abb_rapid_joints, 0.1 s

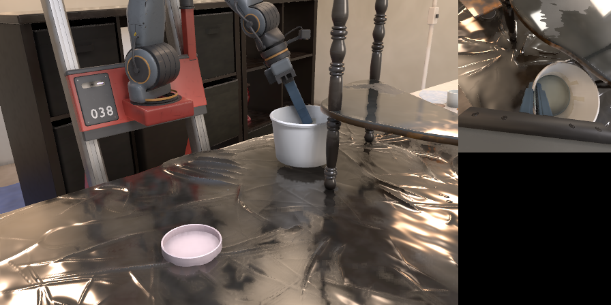R joints -27 -1 141 12 14 148, 486 223 96, 36 25 -90, 73 -68 11, 7. Torso joints 478. Camera 1188 -525 412, -76 54 -37, 59 80 -4
MoveAbsJ [-27.4,-0.6,140.6,12.2,14.4,147.7], vmax, fine, tool0;
g_MoveTo 6.9;
Set_torso [477.8];

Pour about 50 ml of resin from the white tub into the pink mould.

MoveAbsJ [-24.8,-1.8,141.6,10.6,14.5,150.2], vmax, fine, tool0;
g_MoveTo 4.2;
